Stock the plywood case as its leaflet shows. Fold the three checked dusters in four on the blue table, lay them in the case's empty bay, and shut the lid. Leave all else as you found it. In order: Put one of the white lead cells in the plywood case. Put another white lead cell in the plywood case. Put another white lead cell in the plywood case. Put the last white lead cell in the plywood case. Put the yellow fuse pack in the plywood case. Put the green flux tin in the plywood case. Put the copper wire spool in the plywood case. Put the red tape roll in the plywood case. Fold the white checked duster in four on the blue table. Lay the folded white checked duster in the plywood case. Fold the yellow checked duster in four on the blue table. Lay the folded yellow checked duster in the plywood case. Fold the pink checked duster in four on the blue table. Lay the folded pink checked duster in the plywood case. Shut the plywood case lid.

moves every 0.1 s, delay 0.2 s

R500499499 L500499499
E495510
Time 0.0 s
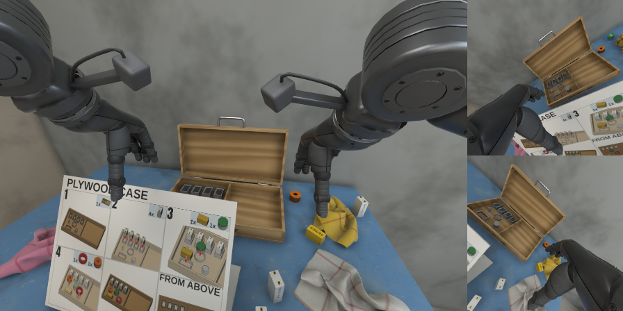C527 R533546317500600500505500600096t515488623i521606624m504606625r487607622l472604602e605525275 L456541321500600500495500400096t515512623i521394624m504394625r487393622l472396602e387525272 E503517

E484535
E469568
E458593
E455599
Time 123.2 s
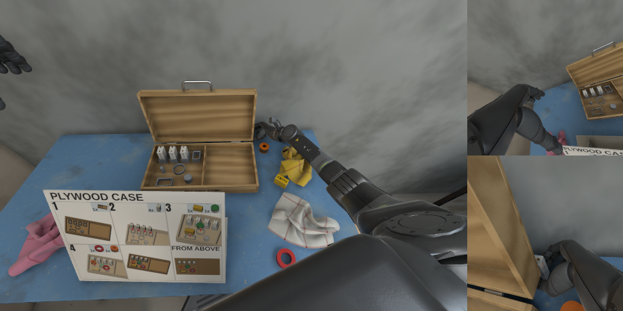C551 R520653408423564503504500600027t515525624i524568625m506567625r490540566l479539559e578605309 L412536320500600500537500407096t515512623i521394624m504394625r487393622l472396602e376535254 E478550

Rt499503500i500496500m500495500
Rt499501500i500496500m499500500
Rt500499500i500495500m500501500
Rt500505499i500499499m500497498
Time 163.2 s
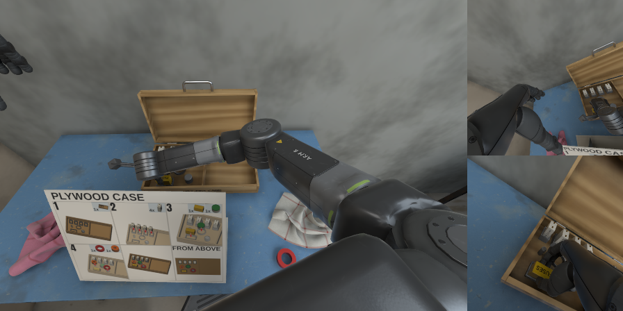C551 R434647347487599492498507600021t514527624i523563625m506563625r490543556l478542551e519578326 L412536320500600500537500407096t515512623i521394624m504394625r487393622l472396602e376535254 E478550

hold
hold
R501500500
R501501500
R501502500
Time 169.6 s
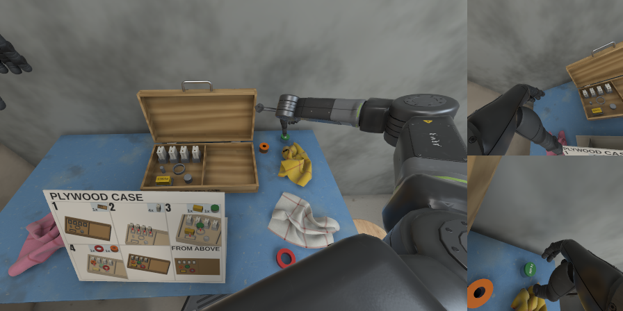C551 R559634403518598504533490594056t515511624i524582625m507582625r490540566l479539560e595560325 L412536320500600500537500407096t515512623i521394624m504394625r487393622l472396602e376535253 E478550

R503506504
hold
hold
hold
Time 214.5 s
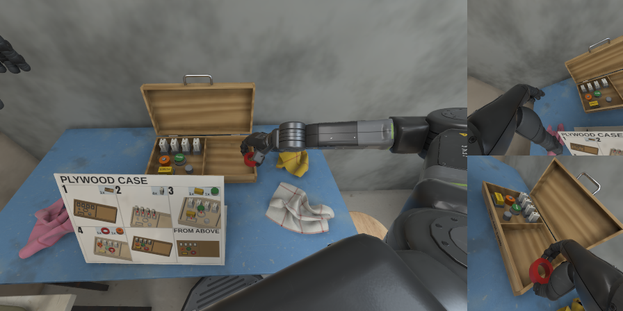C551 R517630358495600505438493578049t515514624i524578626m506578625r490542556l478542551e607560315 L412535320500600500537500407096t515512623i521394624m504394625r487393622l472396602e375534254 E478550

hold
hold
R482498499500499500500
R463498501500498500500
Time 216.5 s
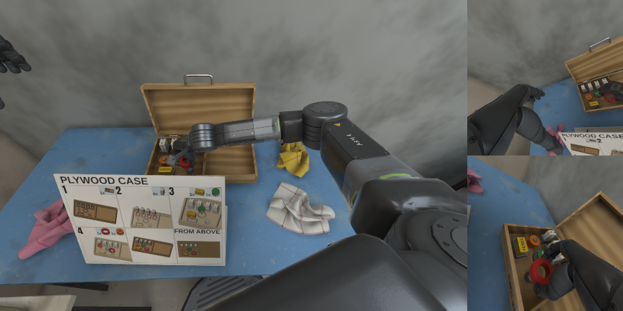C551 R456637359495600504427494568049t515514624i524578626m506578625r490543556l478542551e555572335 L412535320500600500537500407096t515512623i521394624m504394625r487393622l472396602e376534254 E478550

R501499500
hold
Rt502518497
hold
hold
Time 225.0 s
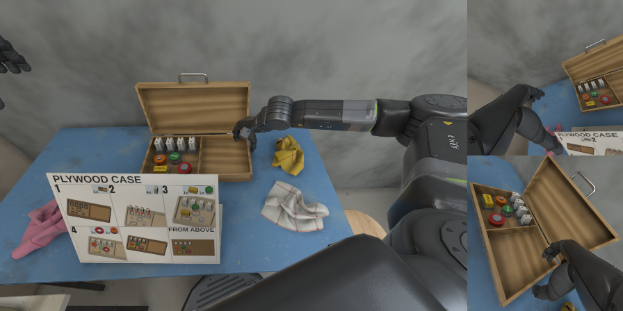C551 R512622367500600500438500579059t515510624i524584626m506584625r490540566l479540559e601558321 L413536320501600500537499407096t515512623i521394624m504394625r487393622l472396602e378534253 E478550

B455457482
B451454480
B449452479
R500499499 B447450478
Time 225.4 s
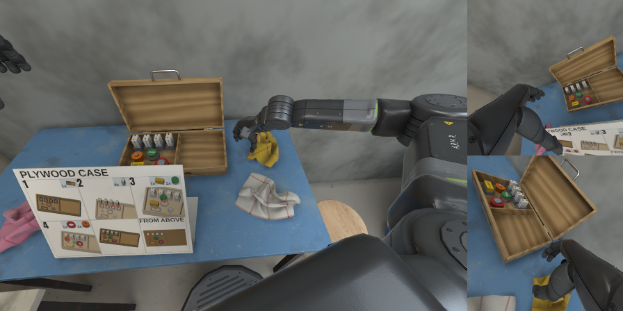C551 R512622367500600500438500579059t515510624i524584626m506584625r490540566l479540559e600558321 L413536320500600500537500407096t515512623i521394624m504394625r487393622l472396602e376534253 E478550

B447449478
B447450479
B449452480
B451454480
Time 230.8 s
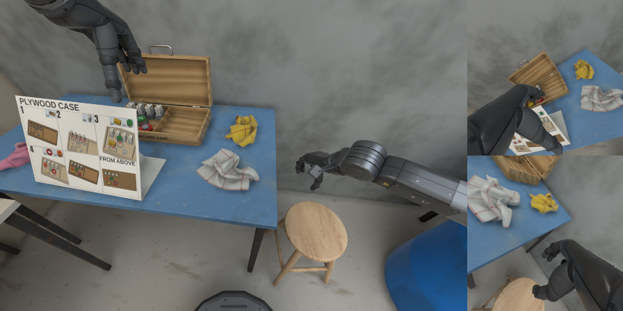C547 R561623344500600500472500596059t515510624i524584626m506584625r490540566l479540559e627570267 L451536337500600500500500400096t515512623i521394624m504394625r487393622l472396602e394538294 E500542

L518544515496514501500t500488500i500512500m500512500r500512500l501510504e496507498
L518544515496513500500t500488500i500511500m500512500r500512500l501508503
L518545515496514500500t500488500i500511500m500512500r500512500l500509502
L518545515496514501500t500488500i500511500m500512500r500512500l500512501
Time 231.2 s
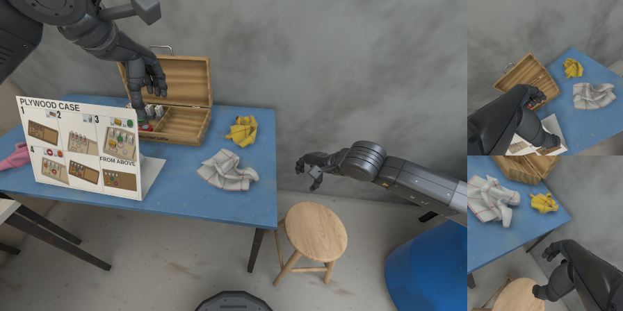C546 R561623344500600500472500596059t515510624i524584626m506584625r490540566l479540559e627570268 L457551342498600495484495401077t515499624i521408626m504407625r488407622l472406607e391539292 E500542

L517544515497514501500t500489500i500511500m500512500r500512500l500513500
L514544514498514500500t500490500i500510500m500511500r500510500l500511500
L512545514499515499500t500493500i500506500m500505500r500505500l500505500
L508545514502515498500t500498500i500503500m500503500r500503500l500503500
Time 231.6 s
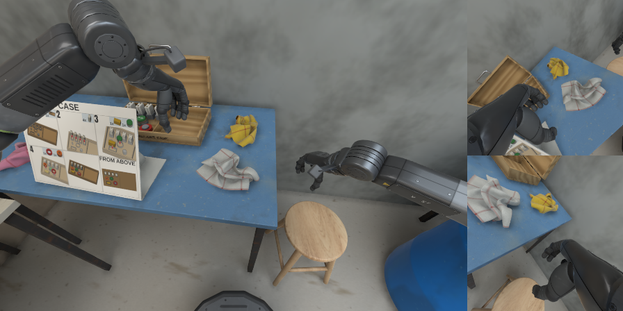C547 R561622344500600500472500596059t515510624i524584626m506584625r490540566l479540559e627570267 L465569348495599489466488407046t515484624i521423626m504423625r488423622l473421609e394548295 E500542

L506545514505516497500i500502500
L504545514506517496500t500496499i500504499m500503499
L503545514506517496500t500498500i500500499m500501500
L501544512505515496500i500499500
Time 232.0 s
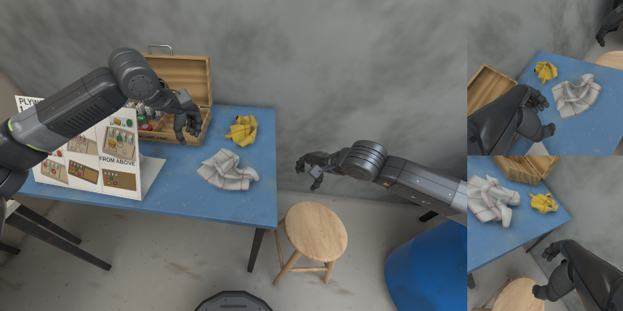C547 R561622344500600500472500596059t515510624i524584626m506584625r490540566l479540559e627570267 L469587354495600492447490416035t515479625i521429626m504429625r488429622l472427609e395559296 E500542

L501542510504512496500
L501539507503507498500
L501538505
L500536503
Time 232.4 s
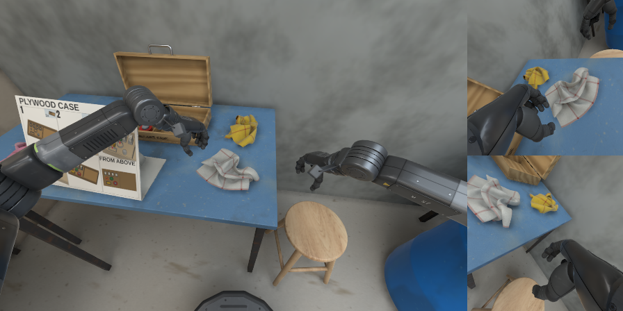C547 R561622344500600500472500596059t515510624i524584626m506584625r490540566l479540559e627570267 L470605360499600499430498429032t515477624i521430625m504430625r488429622l472427609e394569293 E500542

L500533502
L500521501
L499508500
L499499500
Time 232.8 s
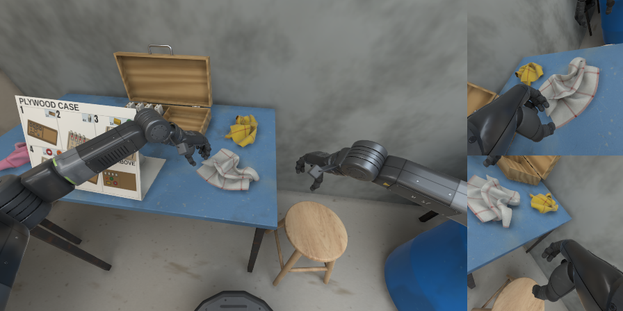C547 R561622344500600500472500596059t515510624i524584626m506584625r490540566l479540559e627570267 L470620362500600500428500431032t515477624i521430625m504430625r488429622l472427609e396576292 E500542

hold
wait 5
L499498498
hold
hold
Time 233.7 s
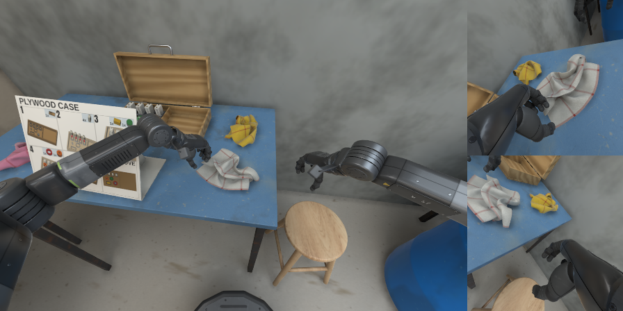C547 R561622344500600500472500596059t515510624i524584626m506584625r490540566l479540559e627570267 L470622362500600500428500430032t515477624i521430625m504430625r488429622l472427609e396577292 E500542

hold
L495506494
L492513489500500499500
L491518488
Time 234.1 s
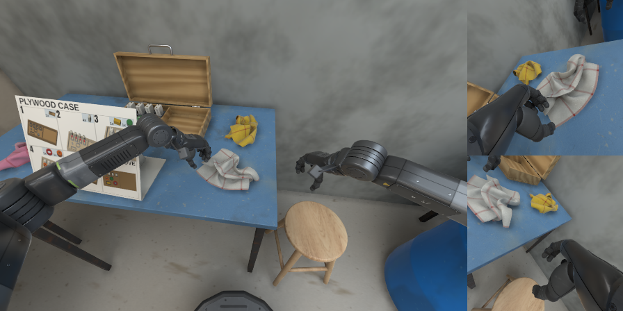C547 R561622344500600500472500596059t515510624i524584626m506584625r490540566l479540559e627570267 L470622362500600500428500430032t515477624i521430625m504430625r488429622l472427609e396577291 E500542

L494517492
L499516497
L504513503
L507508506
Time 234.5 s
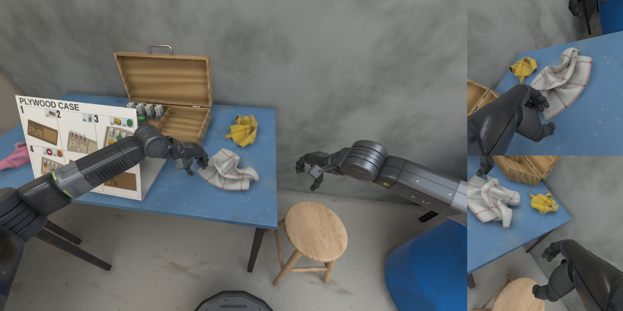C547 R561622344500600500472500596059t515510624i524584626m506584625r490540566l479540559e627570267 L467629358501600500428500430032t515477624i521430625m504430625r488429622l472427609e393580288 E500542

L508504507
L505502504
L503502502
L499502500
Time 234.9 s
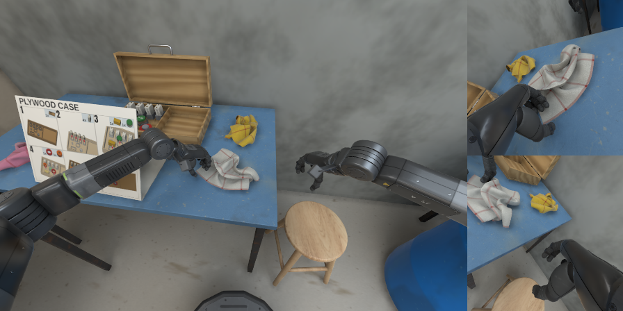C547 R561622344500600500472500596059t515510624i524584626m506584625r490540566l479540559e627570267 L470632360501600500428500430032t515477624i521430625m504430625r488429622l472427609e396582289 E500542

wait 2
L500499499
Lm500499500
Lt500495500i500505500m500505500r500505500l500505500
hold
Lt500495500i500505500m500505500r500505500l500505500
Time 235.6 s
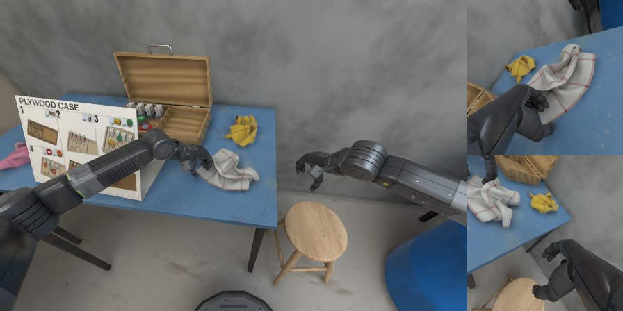C547 R561622344500600500472500596059t515510624i524584626m506584625r490540566l479540559e627570267 L470633361500600500428500430032t515477624i521430625m504430625r488429622l472427609e397582290 E500542

Lt500495500i500505500m500505500r500505500l500505500
Lt500496500i500505500m500505500r500505500l500505500
Lt500496500i500505500m500505500r500505500l500505500
Lt500495500i500506500m500505500r500505500l500505500
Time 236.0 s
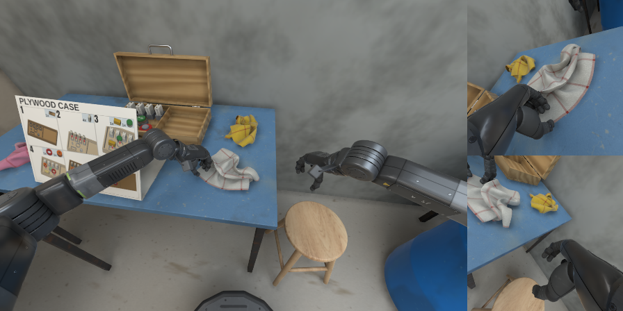C547 R561622344500600500472500596059t515510624i524584626m506584625r490540566l479540559e627570267 L470633361501600500428500430020t515471625i521436625m504436625r488436622l472434609e397582290 E500542

Lt500495500i500506500m500505500r500505500l500505500
Lt500495500i500506500m500505500r500505500l500505500
Lt499494500i500506500m500505500r500505500l500505500
Lt499494500i500506500m500506500r500505500l500505500
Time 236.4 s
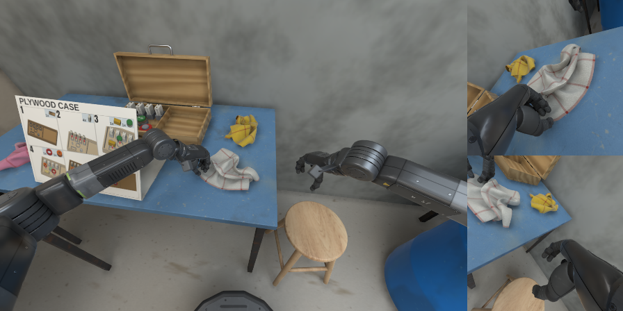C547 R561622344500600500472500596059t515510624i524584626m506584625r490540566l479540559e627570267 L470633361501600500428500430008t516465625i521443626m504443626r488442622l472441609e397582290 E500542

Lt500494499i500507498m500506499r500506500l501505500
Lt500493499i500506498m500506499r500506500l501506500
hold
Lt501492499
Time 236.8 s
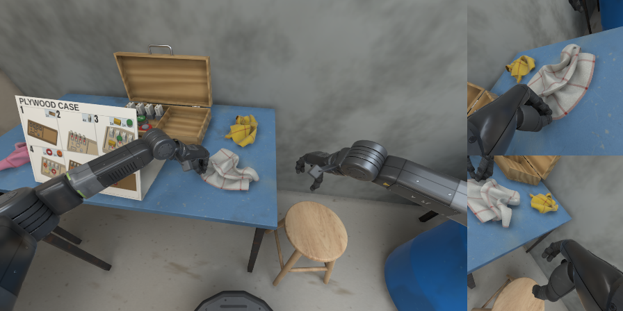C547 R561622344500600500472500596059t515510624i524584626m506584625r490540566l479540559e627570267 L470633361501600500428500430000t515460625i521451625m504449626r487449622l472447609e397582290 E500542

Lt501491497i499504499
Lt503480492i499510496m501506497
Lt504471486i498516493m501508496
Lt505471486i497517492m501508496
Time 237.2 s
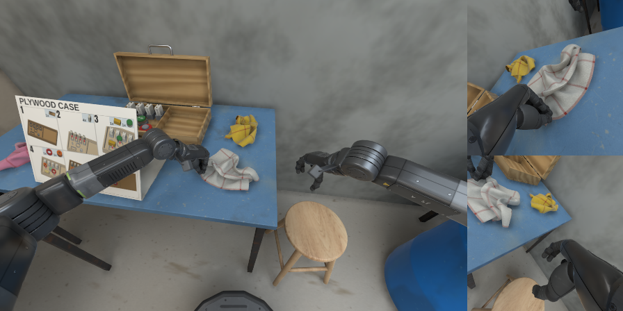C547 R561622344500600500472500596059t515510624i524584626m506584625r490540566l479540559e627570267 L470633361500600500428500430000t514459625i521451625m504452626r488453622l473451609e397582290 E500542

hold
hold
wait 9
L500495499
L500492499e499494502
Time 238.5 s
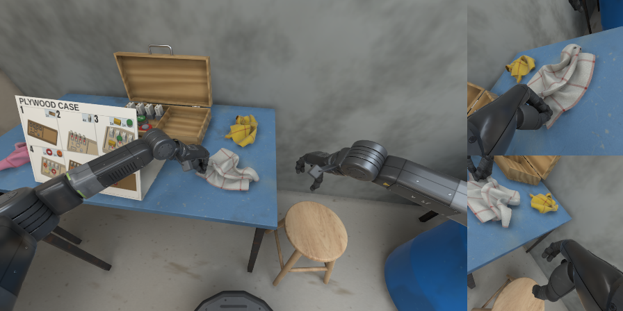C547 R561622344500600500472500596059t515510624i524584626m506584625r490540566l479540559e627570267 L470633361500600500428500430000t514454624i522450625m506452626r488453622l473451609e397582290 E500542

Lm499508495
L499497499
hold
Lt502504501i499500500m501497500r500496500l500498500
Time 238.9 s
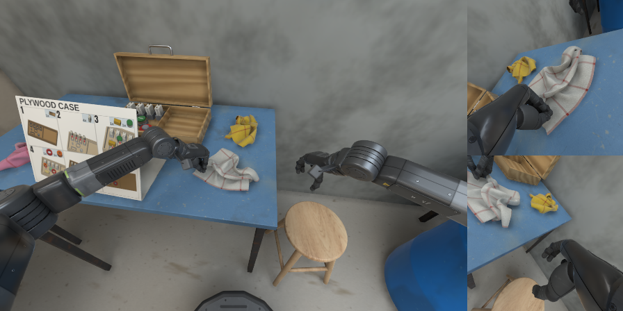C547 R561623344500600500472500596059t515510624i524584626m506584625r490540566l479540559e627570267 L471632361500600500428500431000t514454623i522451625m504452625r488453622l473451609e396581290 E500542

Lt501505501i500498501l500496500
L499498499m500497500
L497495497t500507500i501493501m499492501r500493501l498492501
L496493496t500517501i502484502m499482503r499483501l498485501
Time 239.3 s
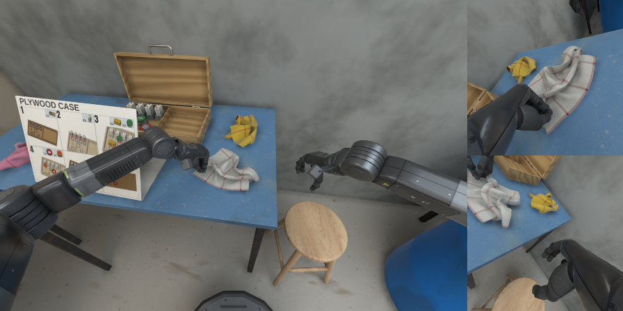C547 R561623344500600500472500596059t515510624i524584626m506584625r490540566l479540559e627570267 L470632361500600500428500430000t514457624i522449626m504450625r488450622l473449609e396581290 E500542

L496494496t501521500i501479501m500482501r500480500l500482500
Lt501517500i500480499m501489499r501486499
Li498493497m501491498r501491499l501491499
Li499494498l501493499
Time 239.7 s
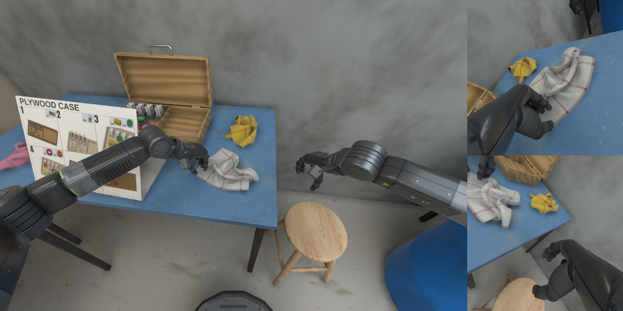C547 R561623344500600500472500596059t515510624i524584626m506584625r490540566l479540559e627570267 L469630360501600500428500430028t514475625i523434628m503432627r487431622l472431610e395580289 E500542

Li499498499
Lm500499500l500498500
hold
hold
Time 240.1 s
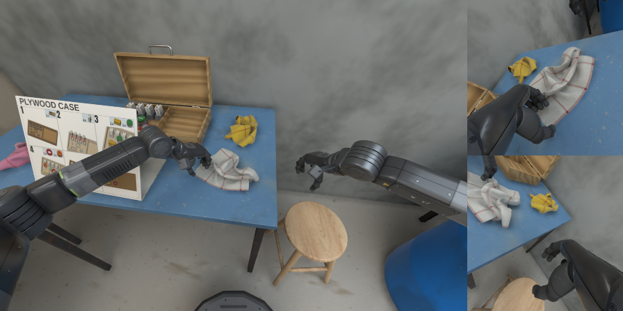C547 R561623344500600500472500596059t515510624i524584626m506584625r490540566l479540559e627570267 L469630360500600500428500430041t515481624i521426625m504425625r488425622l472423609e395580289 E500542

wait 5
L502502502
L505505505501500499500
L506506506
L504505505502500499500
L502504502
L501504500
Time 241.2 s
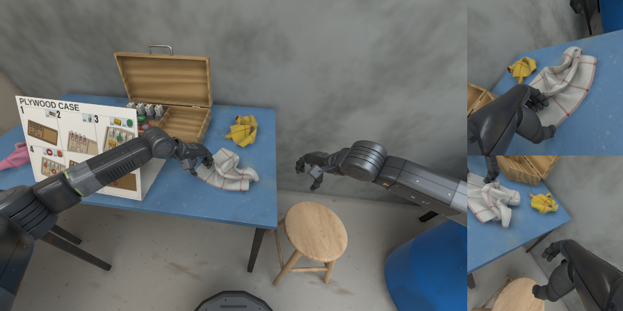C547 R561623344500600500472500596059t515510624i524584626m506584625r490540566l479540559e627570267 L471632361501600501428501430041t515481624i521426625m504425625r488425622l472423609e397581290 E500542

L500503499
L500503500
Lt501499500
hold
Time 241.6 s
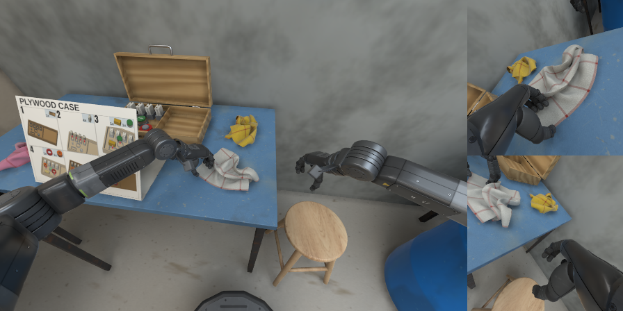C547 R561623344500600500472500596059t515510624i524584626m506584625r490540566l479540559e627570267 L472633362502600502428503430041t515481624i521426625m504425625r488425622l472423609e398582290 E500542

hold
Lt500494500i500504500m500505500r500505500l500505500
L499502498501500499500
Li500504500m500505500r500505500l500505500
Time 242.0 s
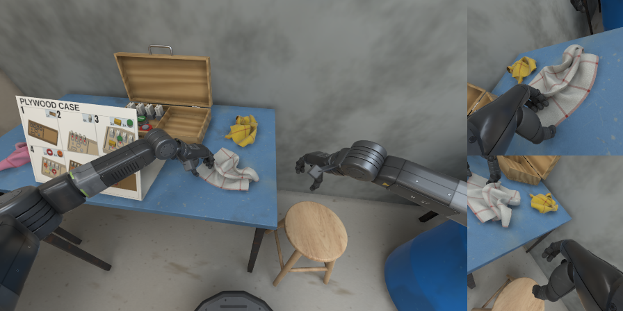C546 R561623344500600500472500596059t515510624i524584626m506584625r490540566l479540559e626570268 L472634363501600502428502430041t515482624i521426625m504426625r488425622l472423609e398582291 E500542

Lt500494500i500504500m500505500r500505500l500505500
L500503500501500499500t500494500i500504500m500505500r500505500l500505500
Lt500493500i500504500m500505500r500505500l500505500
L499503499501500498500t500492499i500504500m500505500r500505500l500505500
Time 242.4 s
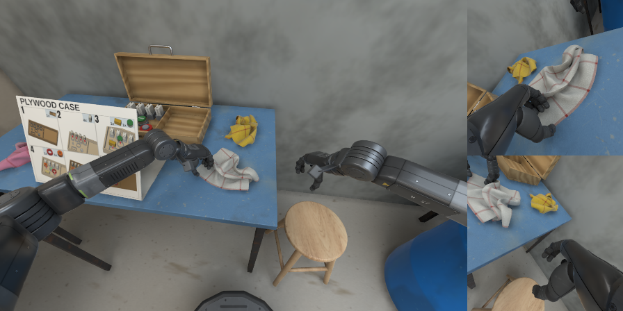C546 R561623344500600500472500596059t515510624i524584626m506584625r490540566l479540559e627570268 L472633363502600502428503430033t515480625i521432625m504433625r488433622l472431609e397582290 E500542

L499503499t500491499i500504500m500505500r500505500l500505500
Lt501491499i500504500m500505500r500505500l501505500
L500503499501501499500i500504500m500505500r500505500l501505500
L500503499502500499500t500493500i500505500m500505500r500505500l500505500
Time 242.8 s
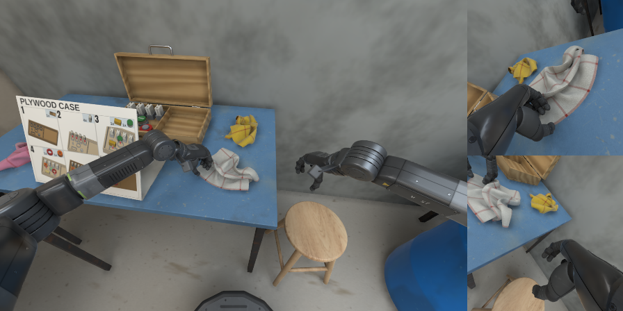C546 R561623344500600500472500596059t515510624i524584626m506584625r490540566l479540559e627570268 L471633363504600503428505430022t515475625i521437625m504439625r488439622l472437609e397583290 E500542

Lt500493500i500505500m500505500r500505500l500505500
L500503499501500498500t500492500i500505500m500505500r500505500l500505500
Lt501491499i500505500m500506500r500505500l500505500
Lt501491499i500505500m500506500r500505500l500505500
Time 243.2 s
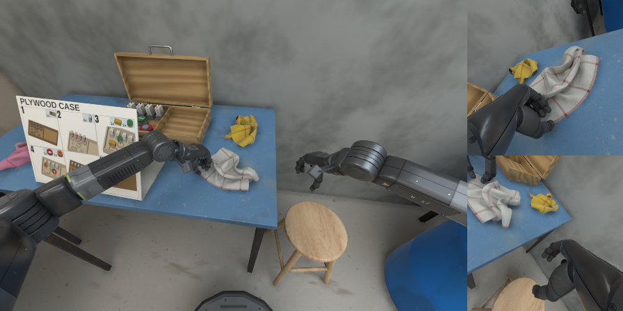C546 R561623344500600500472500596059t515510624i524584626m506584625r490540566l479540559e627570268 L472633363504600505428506431012t514471625i521443625m504446626r488446622l472444609e397583290 E500542

Lt500491499i500506500m500505500r500505500l500505500
Li500506499
Lt500493500i500505499
Lt500493500
